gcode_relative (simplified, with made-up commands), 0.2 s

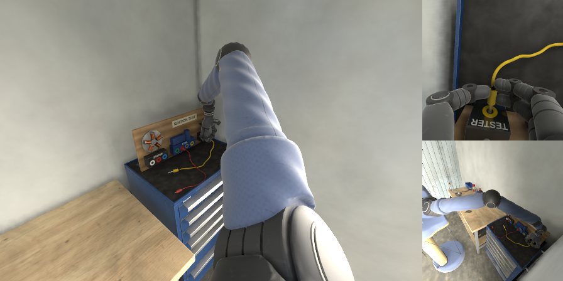R 585 -1060 47, 0 -1 -100, 15 99 -1, 6, tips 0 -15 157, 15 12 160, -15 15 160. Base. Head -64 27. Camera 93 -92 604, 39 -80 -46, -90 -44 0

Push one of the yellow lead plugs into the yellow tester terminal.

G91 G1 X8.1 Y-1.8 Z0.0 A0.0 B0.0 C0.0 S0.0
M100 (thumb) 0.0 3.7 -3.0
M100 (index) 0.0 -3.7 -2.7
M100 (middle) 0.0 -3.7 -2.5
